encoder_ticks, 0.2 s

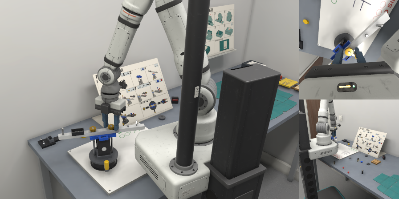R joints -46 18 140 1 21 99, 288 242 186, 0 1 -100, -81 -59 0, 38. Torso joints 582. Base. Camera -669 625 827, 77 -45 -45, -49 -87 2
1519,2256,3644,2060,2291,3179,38,582,0,0,2048

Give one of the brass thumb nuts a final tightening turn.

1519,2255,3643,2059,2293,3180,38,582,0,0,2048
